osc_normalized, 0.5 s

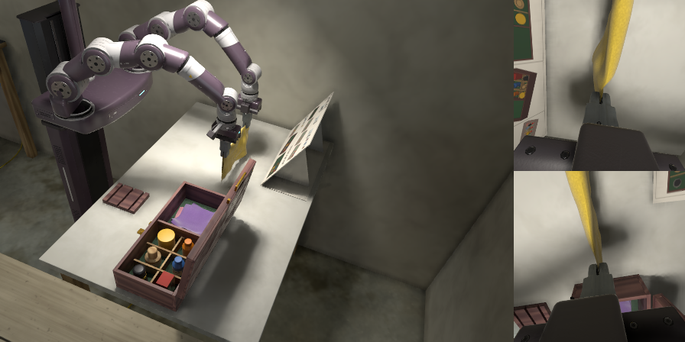R 557 -24 163, 1 0 -100, 100 0 1, 2. L 557 193 160, 1 1 -100, -100 0 -1, 2. Base. Camera 972 -1059 1060, -20 73 -66, 93 35 11

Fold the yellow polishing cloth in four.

[0.000, 0.000, 0.000, 0.000, 0.000, 0.000, 0.93, 0.000, 0.000, 0.000, 0.000, 0.000, 0.000, 0.93, 0.000, 0.000, 0.000]
